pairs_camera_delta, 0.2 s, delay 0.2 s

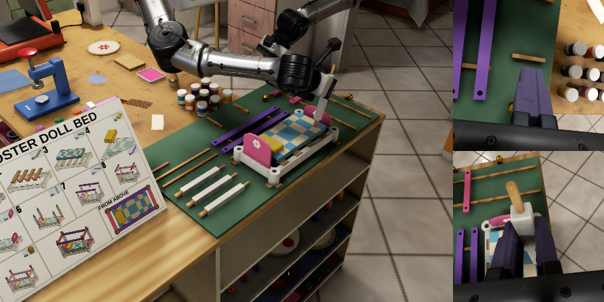R 256 -166 1135, 59 7 81, 70 46 -55, 16. L 106 -246 1370, -55 79 27, -67 -61 42, 0. Base. Camera 817, 1 -78 -63

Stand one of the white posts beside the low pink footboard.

R: position x=+53 y=-10 z=+59 rotation rx=+9.5 ry=+6.3 rz=-7.7 grip=-16 | L: position x=+0 y=+1 z=+0 grip=+1 | base forward=+0 left=+0 turn_left=+0.0
